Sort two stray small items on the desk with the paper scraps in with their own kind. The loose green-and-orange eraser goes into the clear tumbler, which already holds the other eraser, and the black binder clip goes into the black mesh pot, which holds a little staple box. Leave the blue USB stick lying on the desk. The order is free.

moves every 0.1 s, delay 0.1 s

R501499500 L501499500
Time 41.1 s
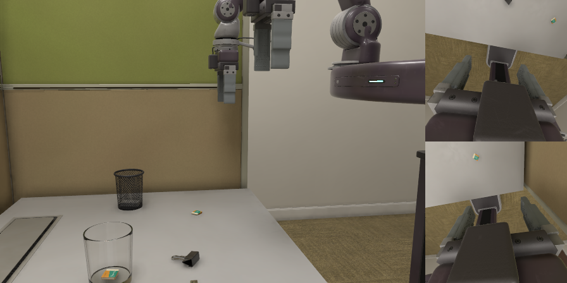C509 R508514491500600500487500599094e553403494 L525496405501600500488500599094e576393403

R501501500 L501502500
R501508500e500509500 L501508500e500509500
R501516500e500518500 L501516500e501518500
R501523500e500523500 L501522500e500523500
R501526500e497525500 L501526500e497523500
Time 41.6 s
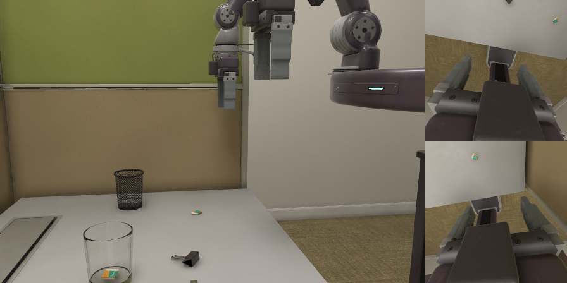C509 R508519491500600500487500599094e553407494 L525501405501600500488500599094e576397403

R501525500e497524500 L501525500e497523500
R501522500e499522500 L501522500e499522500
R501519500e501520500 L502519500e501521500
R501520500e500521500 L502520500e500521500
R501518500e501520500 L501518500e501521500
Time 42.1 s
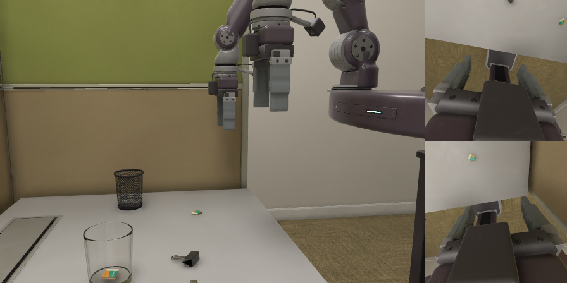C509 R508532491500600500487500599094e552419494 L525514405501600500488500599094e575409403

R501512499e504516500 L501512500e503518500
L501505500
hold
hold
hold
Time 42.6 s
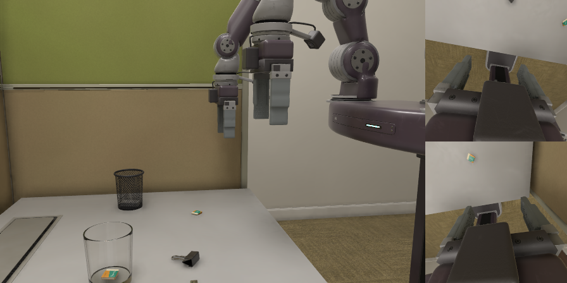C509 R508536491500600500487500599094e554425494 L525518405501600500488500599094e576415403

hold
R506500501 L498504505500498500500
R514499501 L495510512500495500491
R524499501 L489518522500492500500
R532500502 L485524530500489501483
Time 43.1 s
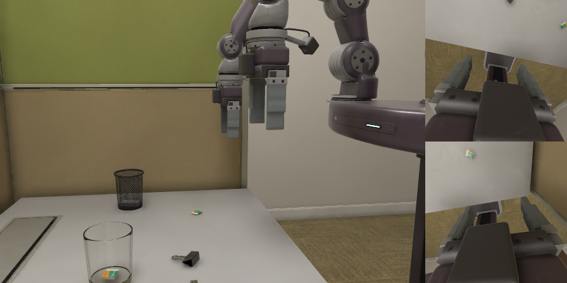C509 R512537491499600500487500599094e555425494 L523522408501600500483501599085e574416404

R535500502 L483528535500487501500
R533500502 L481530537501487501489
R525499501 L480531537501487501500
R516499501 L480531537501486501489
R509500500 L480531538501486501500
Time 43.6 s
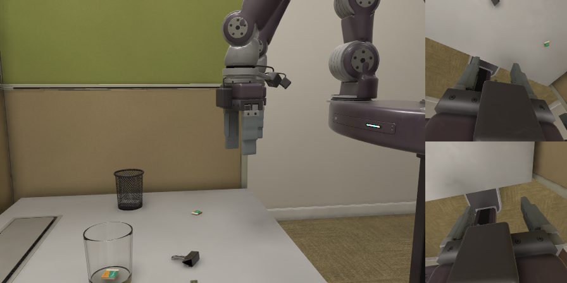C509 R527537492499600500487500599094e565420494 L513537427501600499461501592053e559427414

L480531538501486501490
L481531538501486501500
L481530537501486501500
R501499500 L480531537501486501500
L480531537501486501500
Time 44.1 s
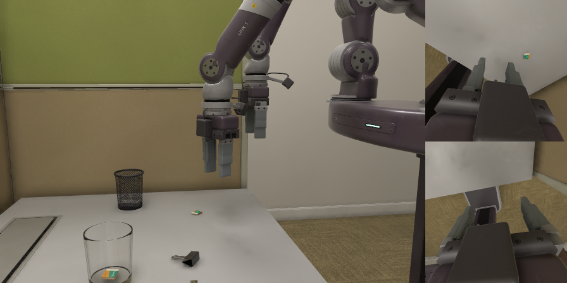C509 R528537492500600500487500599094e566420494 L502554447501600499438501579043e547445427

L481531538501486501500
L481531537501486501497
L482529534501487501500
L484526530501489502500
L489520522501492502500
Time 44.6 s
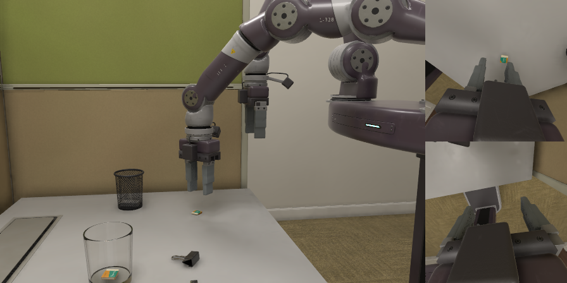C509 R528537493500600500487500599094e566420494 L491570466501600499421501561040e540469439

L493512514501494501500
L496505506
hold
hold
L501499500
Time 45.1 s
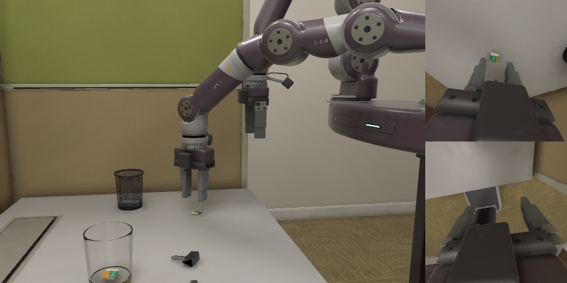C509 R528537492500600500487500599094e566420494 L488575471500600500417500555040e539480442

hold
hold
hold
R502498498 L501498499
hold
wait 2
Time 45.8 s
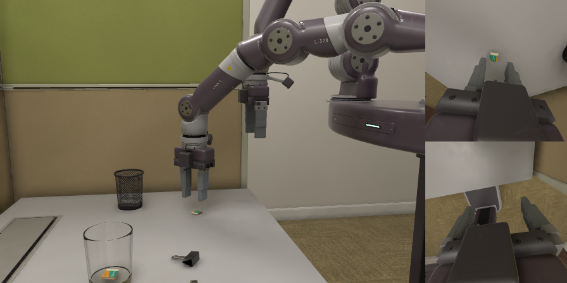C509 R528537492500600500487500599094e566420494 L488575471500600500417500555040e539480442

L503505498
L505512497
L504517498
L502517499
L502514499
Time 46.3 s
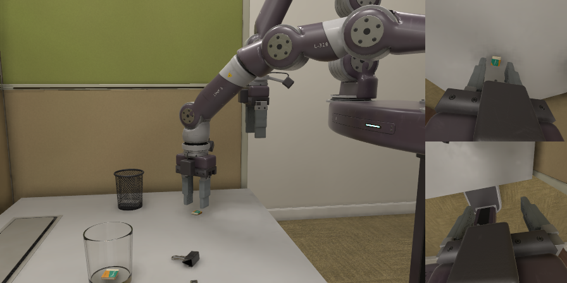C509 R528537492500600500487500599094e566420494 L490581471500600500417500555040e539483442

L501510499500500500493
L501506499
L501503499
L501502499
hold
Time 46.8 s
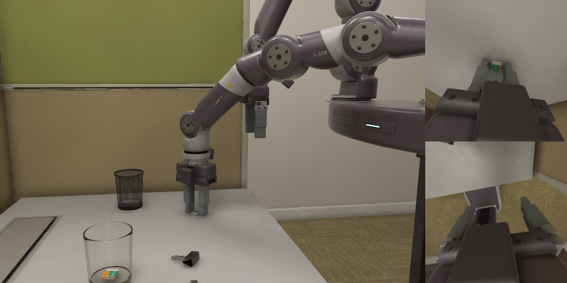C509 R528537492500600500487500599094e566420494 L490585470501600500417501555033e539488442

hold
L501498500500500501467
hold
hold
hold
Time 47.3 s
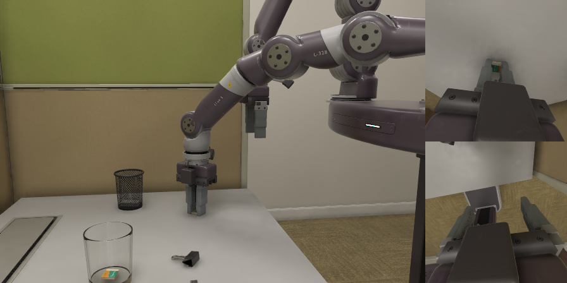C509 R528537492500600500487500599094e566420494 L490585471500600500417500555019e539488442

L501498498
L500492496
L497484492501501500500
L492475482500505501500
L488470471499510503500
L485469463499513504500
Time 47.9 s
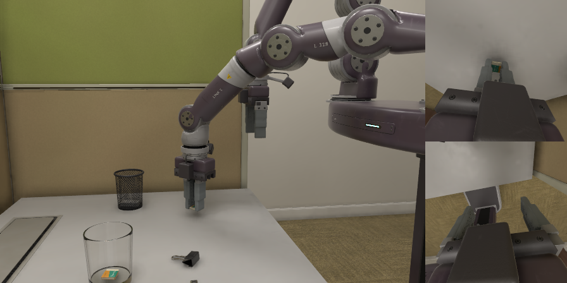C509 R528537492500600500487500599094e566420494 L488580467499600500419499558019e538481440

L483473457499515504500
L481476454498515505500
L480479453497515505500
L479481453497515505500
L479483452497515504500
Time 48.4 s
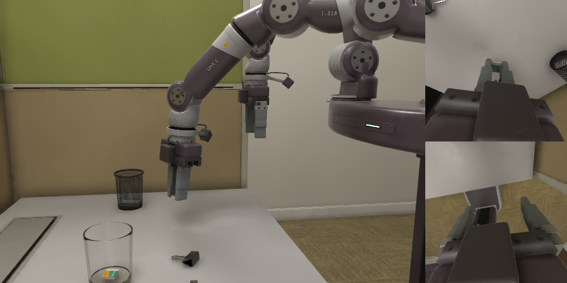C509 R528537492500600500487500599094e566420494 L478566445491600500437494577019e536466427

L480485451497515504500
L479487451497515505500
L479489451497515505500
L479490451496515505500
L479491451496515505500
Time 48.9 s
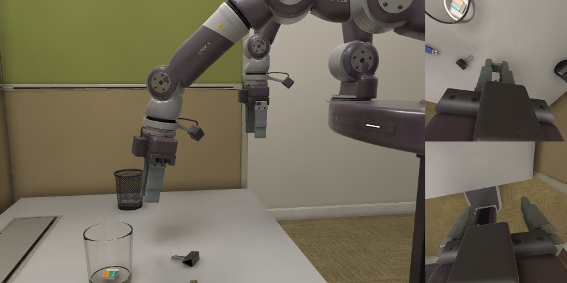C509 R528537492500600500487500599094e566420494 L467559420483598499462494592019e533462412

L479493451496514505500
L481496454496513505500
L483498459496512504500
L487499470497509503500
L492500481498506503500
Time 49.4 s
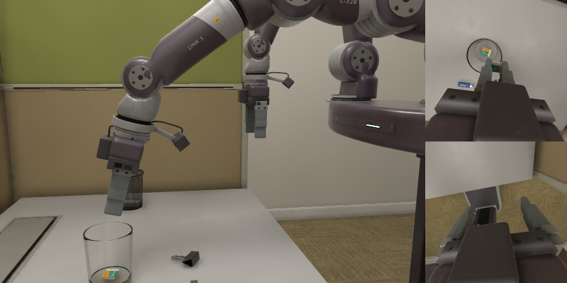C509 R528536492500600500487500599094e566420494 L456556395475597498487498599019e531467399

L497499491
hold
L501499500499500500500
hold
hold
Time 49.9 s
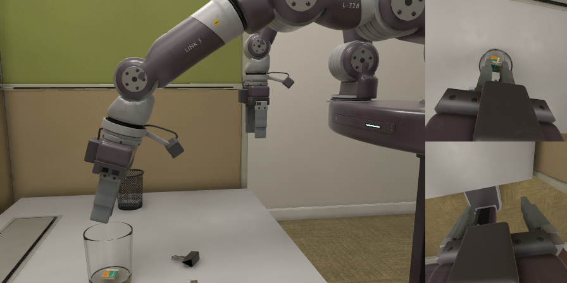C509 R528536492500600500487500599094e566420494 L453557390472596498492500600019e530469396

L501506502
L501512503501500500500
L501519502
L501523501
L501527500
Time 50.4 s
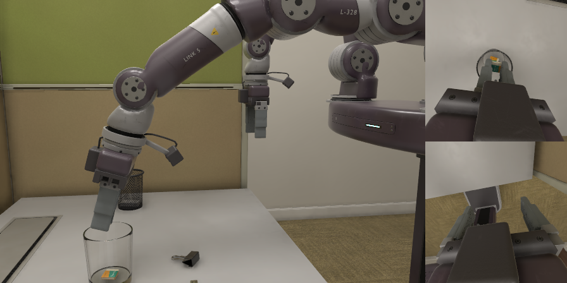C509 R528536492500600500487500599094e566420494 L453562391473596498492500600019e529473396

L501528500
L501526500
L502523501
L502516501
L501509500500500500510
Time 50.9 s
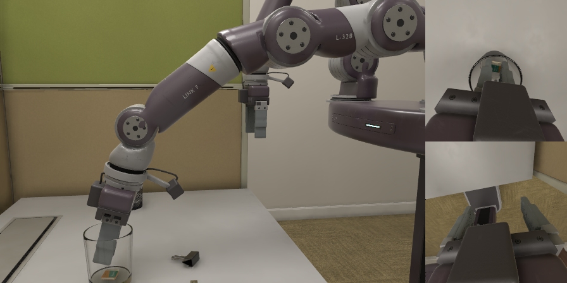C509 R528536492500600500487500599094e566420494 L453576391473596498492499600019e528484396

L501503500500500500505
hold
hold
hold
hold
hold
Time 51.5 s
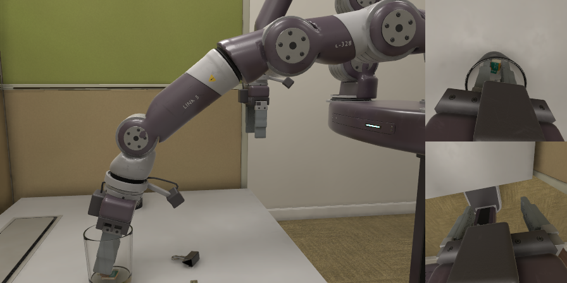C509 R528537492500600500487500599094e566420494 L453579391473596498492499600024e528487396

L501498500
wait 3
R497503493500501501500 L501490500
R492507484500503501491 L501481500
R486511473500505501500 L501471500
R480515463501507502490 L501465500
R477518457501507503500 L501462500
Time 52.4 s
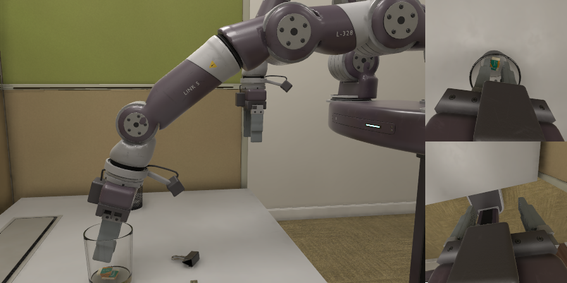C509 R525540486499600500491500600085e562422491 L453572391472596498492500600024e529480396

R476519454500508503490 L502463497500500500535
R475518453499508503500 L504469485500497500500
R475518453500508503490 L505477472500495499540
R475519453500508503500 L506485460500493499540
R475519453499508503489 L507490457500492500500
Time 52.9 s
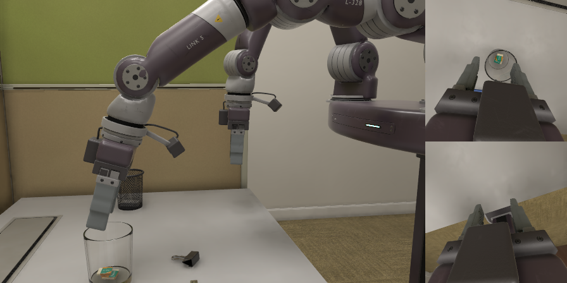C509 R512550462496600503506498600055e550434476 L454555385472596497489500599064e531467393

R475519453499508503500 L506493466500493500500
R475518454499508503500 L505494478500495500500
R475519455499508503500 L503496490
R474520454499509504500
R474520454499508504500
